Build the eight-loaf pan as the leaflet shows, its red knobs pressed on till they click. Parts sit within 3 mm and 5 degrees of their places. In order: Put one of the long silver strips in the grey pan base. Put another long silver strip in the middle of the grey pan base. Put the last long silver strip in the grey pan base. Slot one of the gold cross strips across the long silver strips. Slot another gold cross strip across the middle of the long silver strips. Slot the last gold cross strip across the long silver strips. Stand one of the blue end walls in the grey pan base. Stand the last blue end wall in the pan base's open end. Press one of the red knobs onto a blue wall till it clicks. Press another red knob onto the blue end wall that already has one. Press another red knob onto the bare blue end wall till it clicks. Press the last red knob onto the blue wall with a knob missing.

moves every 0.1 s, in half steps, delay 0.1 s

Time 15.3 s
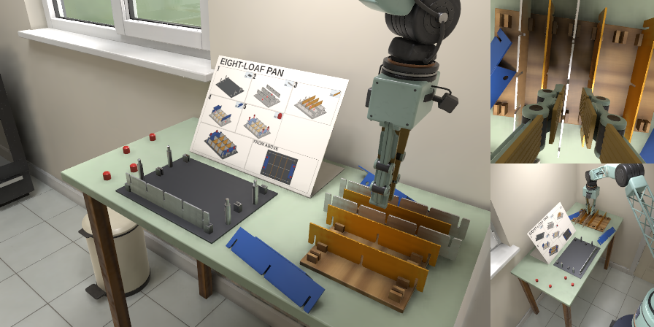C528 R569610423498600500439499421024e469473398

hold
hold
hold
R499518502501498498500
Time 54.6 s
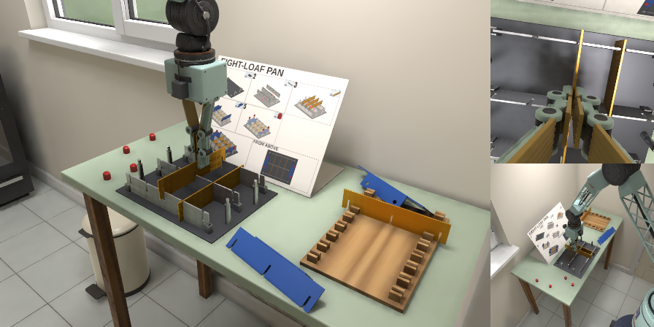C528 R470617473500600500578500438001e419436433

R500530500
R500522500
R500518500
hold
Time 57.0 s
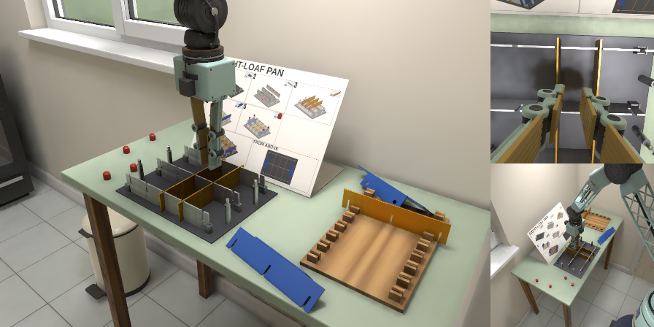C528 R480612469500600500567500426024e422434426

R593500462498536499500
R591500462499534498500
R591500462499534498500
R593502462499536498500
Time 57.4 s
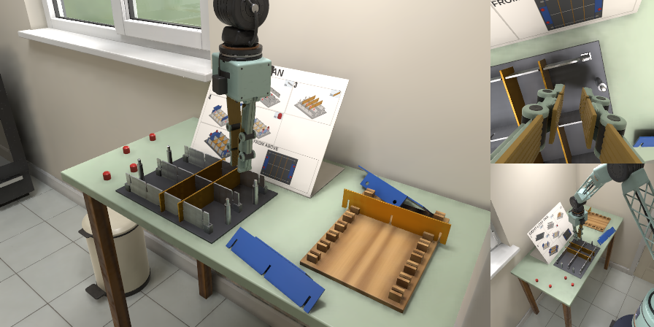C528 R500611461499600500544501410024e433440421

R592500464499536496500
R591502462499536496500
R591500462499534496500
R592502464499534496500
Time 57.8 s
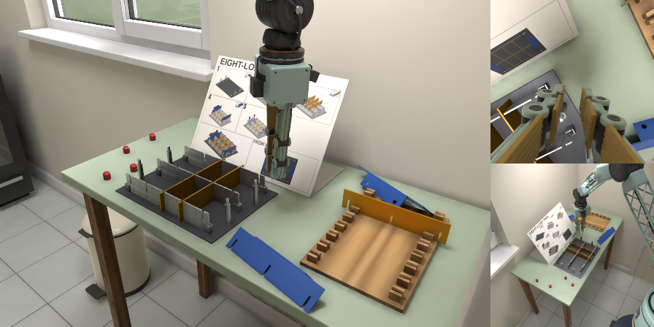C528 R520611453499600500518500402024e444448415

R592500464499536496500
R591502462501536496500
R591500462501534496500
R591500462499534496500
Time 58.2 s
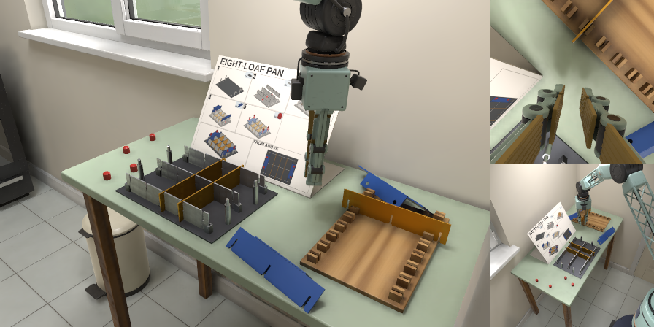C528 R540611444499600500491500400024e454457410

R592502464499536496500
R592502464499536496500
R590502464499534496500
R590500464499534496500
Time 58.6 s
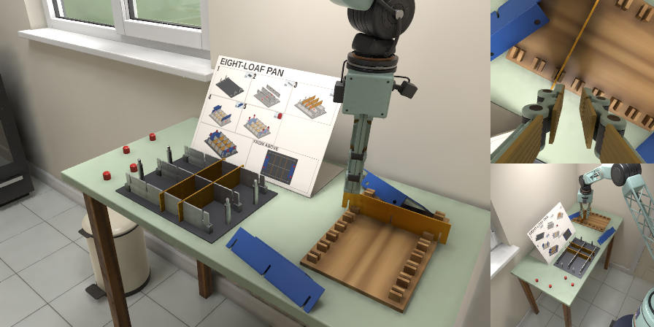C528 R560610436499600500464499407024e465470405

R588500465501534496500
R578502469501530496500
R560502476499522496500
R538502487499514496500
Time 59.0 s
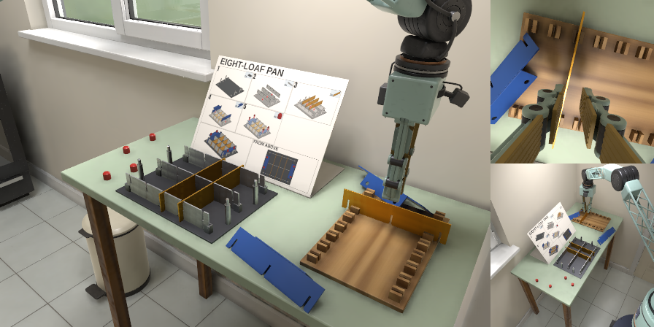C528 R578610428498600500443499418024e474484401

R516502496
hold
hold
hold
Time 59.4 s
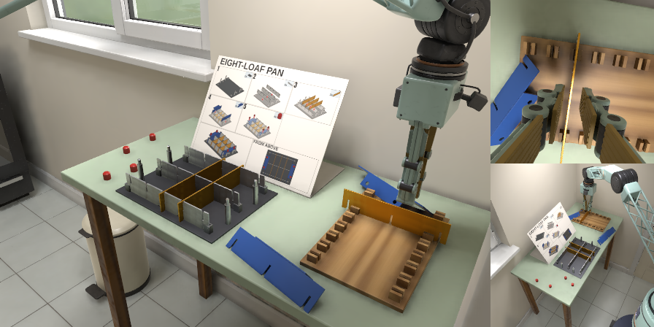C528 R581610428500600500440500420024e474485400

R502518501
R502536501
R501548502
R499542502
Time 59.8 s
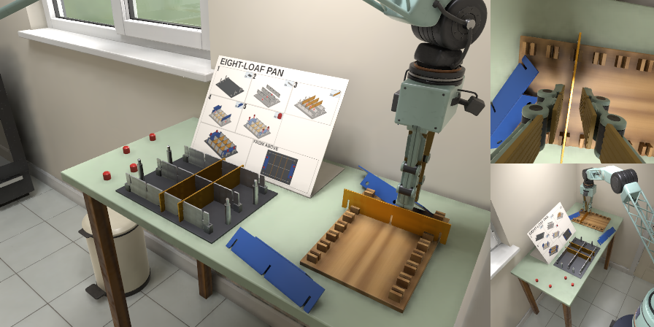C528 R582616428500600500440500420024e476488401

R500534500
R502526501
R502512501
R500504500
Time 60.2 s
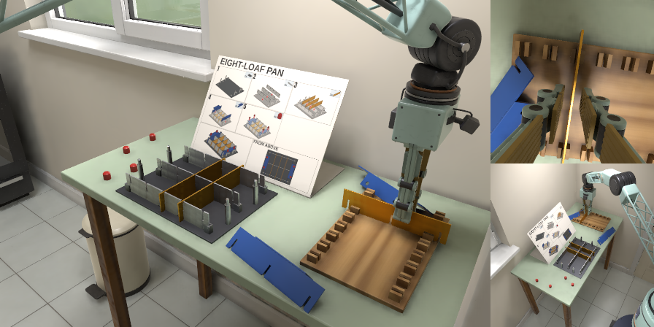C528 R582622428500600500440500420024e477491401

hold
R500500500500500500476
R500500500
hold
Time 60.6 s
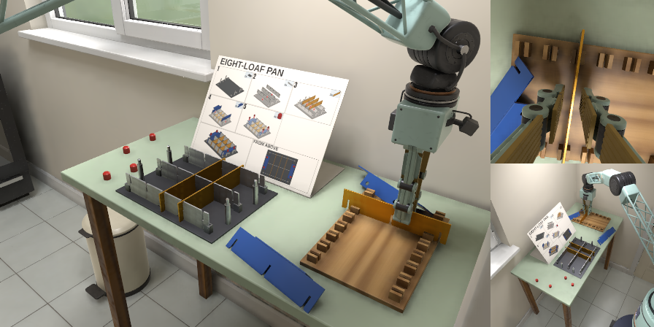C528 R582623428500600500440500420024e477491401

hold
hold
hold
hold
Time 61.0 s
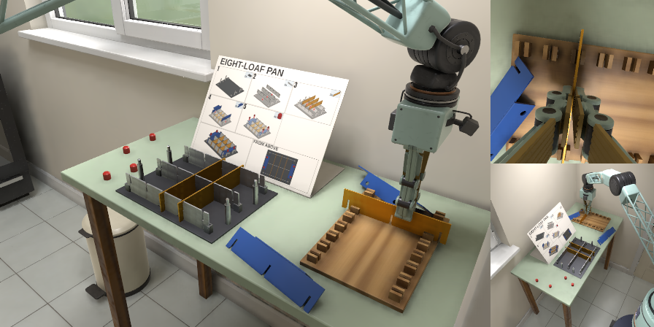C528 R582623428500600500440500420002e477491401

hold
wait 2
R500480500
R500456500
R500426500
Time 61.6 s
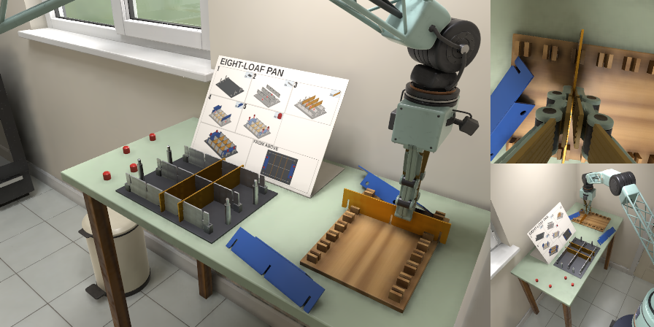C528 R582620428500600500440500420001e476488401

R496412501
R479420509500494500500
R460442518500486500500
R434472530499476502500
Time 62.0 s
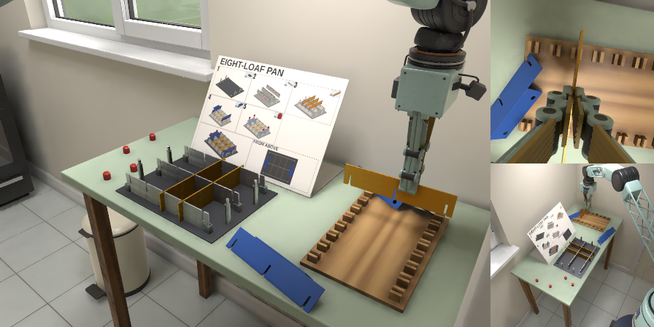C528 R579603429501600500442501418001e469475401

R411492541499468504500
R402500545499466502500
R400500544499466504500
R402500544499464504500
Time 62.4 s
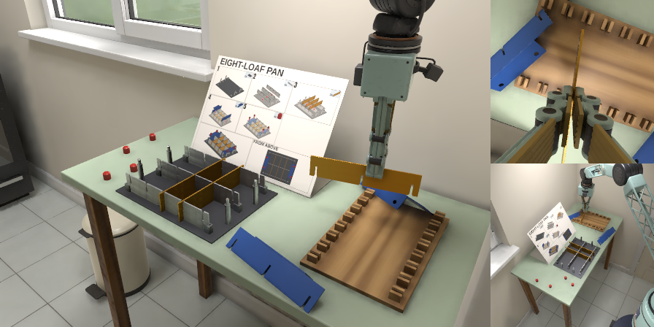C528 R560601438503600500463501407001e457459406

R403502545499464504500
R402500543498464506500
R402500543498464506500
R402502545501466504500
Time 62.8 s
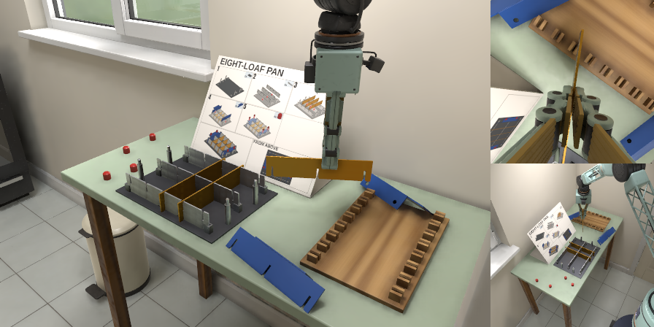C528 R538602447502600500490500400001e445448412

R402502545501466504500
R402502545499464504500
R403502545499464504500
R402502545499464504500
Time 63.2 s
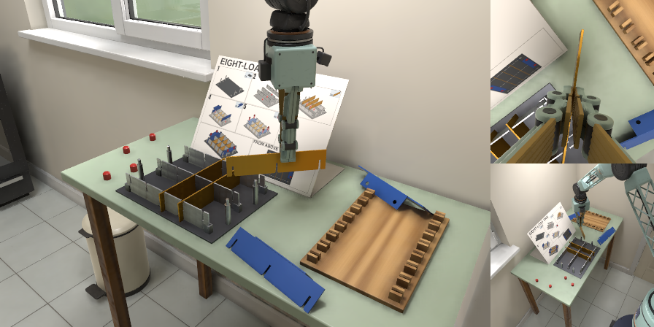C528 R516602457503600500518499402001e434439418

R402502543500464506500
R402502545500466506500
R403502545501466504500
R403500545499464504500
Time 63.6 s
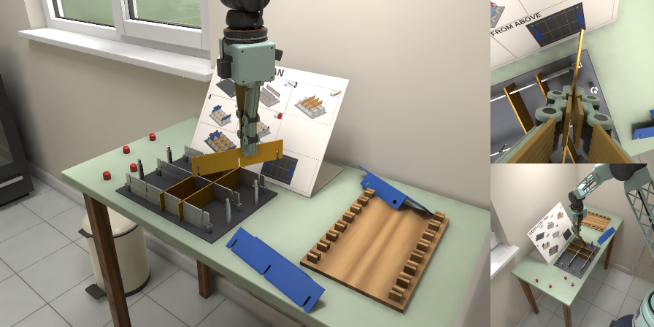C528 R494603467502600500544499410001e422433424

R403502545499464504500
R402502544501464504500
R403504545501466504500
R413508541501468504500
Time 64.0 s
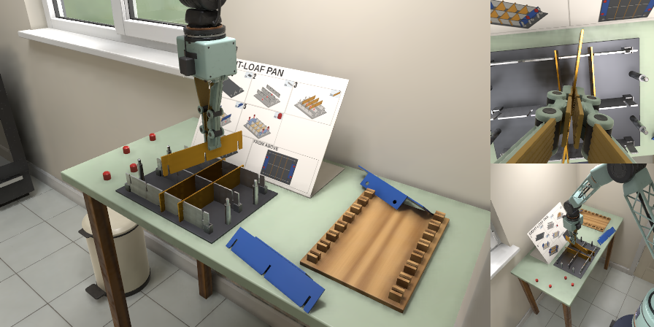C528 R472604476502600499567498426001e411428430

R425514534501472504500
R451526522501484504500
R479534511
R497526503
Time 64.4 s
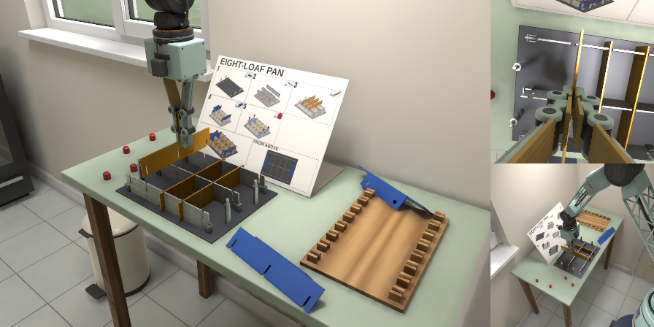C528 R458608483502600499578498438001e407429436

hold
R500496500
hold
hold
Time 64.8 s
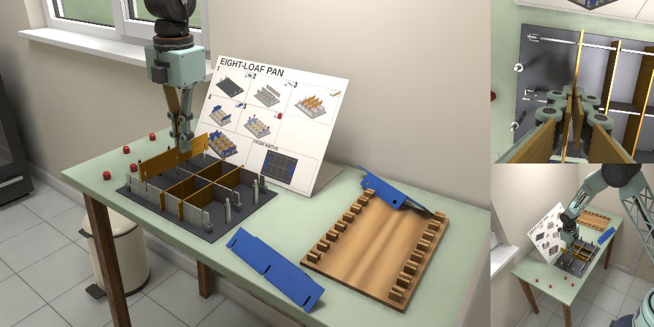C528 R458610483500600500578500437001e408429436

R500504500
R500510500
R500520500
R500530500
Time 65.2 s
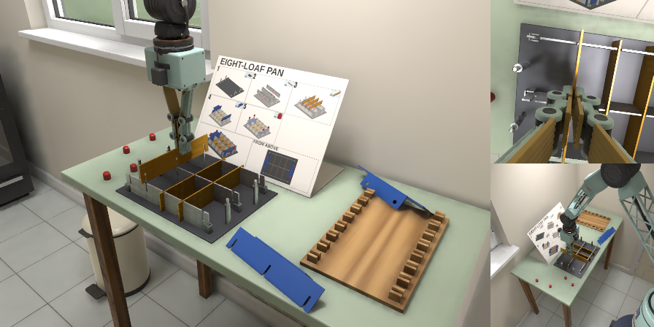C528 R458612483500600500578500437001e409431437

R500538500
R500538500
R500532500
R500528500
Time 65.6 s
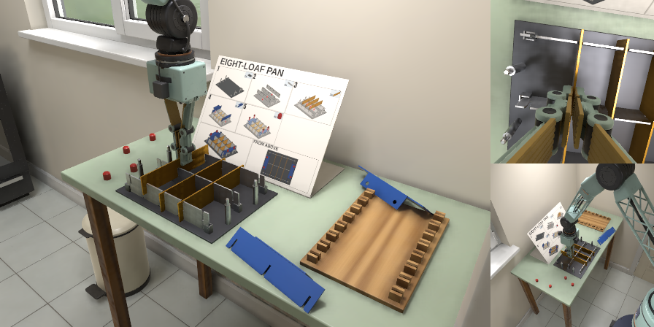C528 R458620483500600500578500437001e413435440

R500522500
R500518500
R500510500
hold
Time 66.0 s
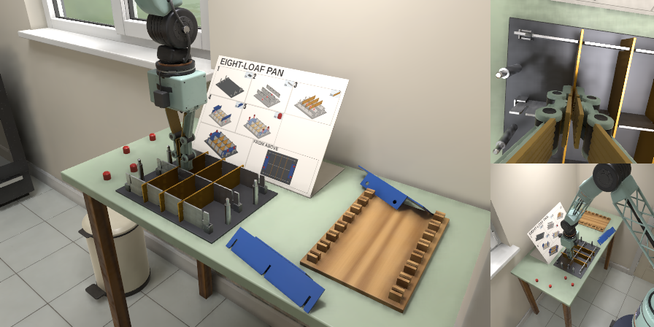C528 R458624483500600500578500437002e415438442

hold
R500502500500500500518
hold
hold
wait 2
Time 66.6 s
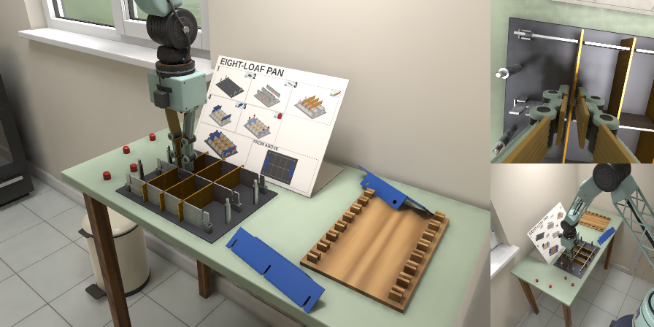C528 R458624483500600500578500437024e415438442

R500500500
R502496501
R504476499
R509454496500500500540
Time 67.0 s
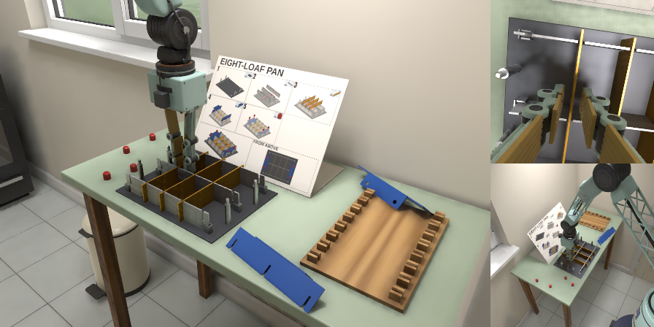C528 R458623483500600500578500437024e414436441

R530444487500500500540
R555448479500502500540
R576466470500502500540
R590484466501502498540
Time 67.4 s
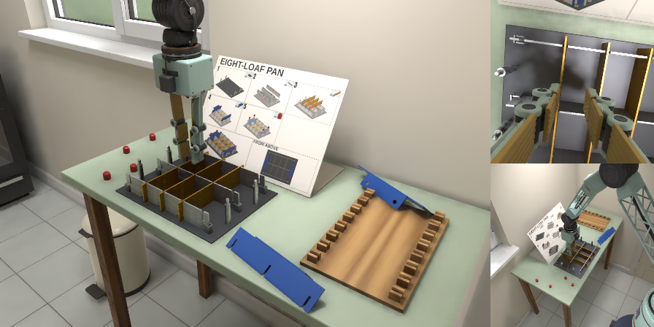C528 R467612480501600500577500437050e415432433

R596496463501502498540
R597500461501502498540
R597500461501502498540
R597500461501502496540
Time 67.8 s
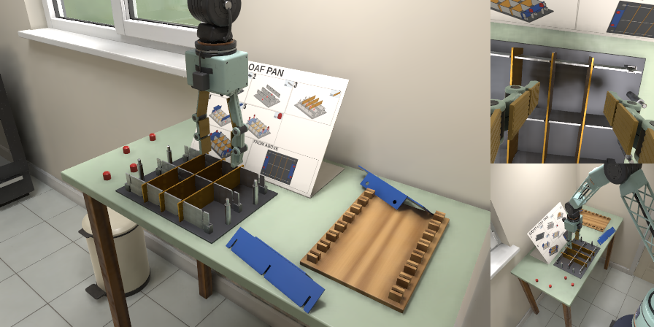C528 R488611471500600501577501436107e426437426

R595498461502502494536
R595498463
R596498463
R595500463501502496500
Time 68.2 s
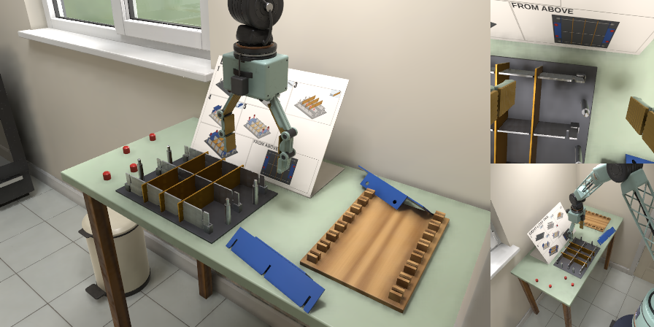C528 R509610463501600502576501435150e437443420

R595500463
R596498463
R596500463500502494500
R596500463
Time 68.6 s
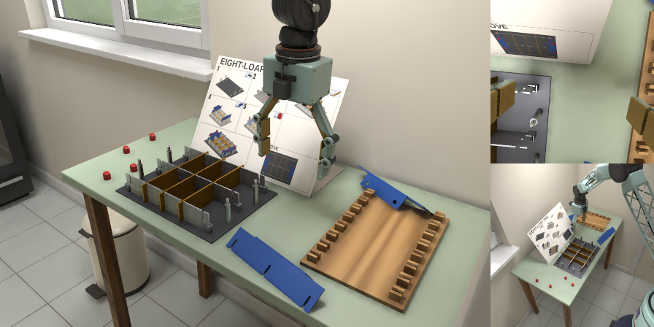C528 R530609455501600503575501434150e447451414

R597498470502502494500
R600500474
R600500483
R601500493502502494500
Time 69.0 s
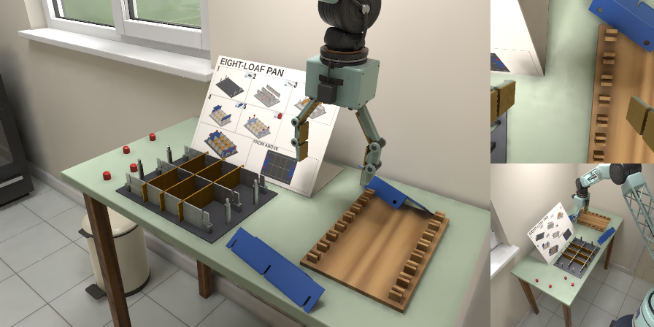C528 R552609448502600504575501433150e458463410

R601500508
R600500520502502494500
R591504538
R578504549502502494500
